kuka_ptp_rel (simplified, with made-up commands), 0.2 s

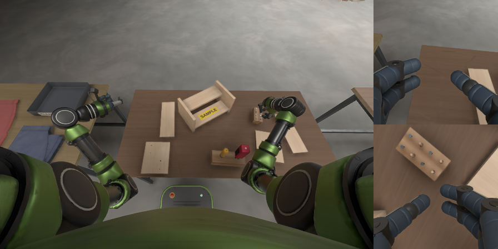R joints 33 15 101 34 -80 116, 578 -473 164, 23 -18 -96, -85 -51 -11, 12, tips 0 -15 145, 12 14 146, -12 14 146. L joints 38 6 126 68 -100 62, 552 369 326, 86 0 -51, 0 -100 0, 35, tips 0 27 146, 12 -26 147, -12 -26 147. Torso joints 669. Base. Head 0 60. Camera 100 0 857, 50 0 -87, 0 -100 0

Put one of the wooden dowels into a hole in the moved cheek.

R: PTP_REL {A1 -0.14, A2 3.46, A3 -8.22, A4 -3.31, A5 2.77, A6 5.58}
R: GRIP(12.7)
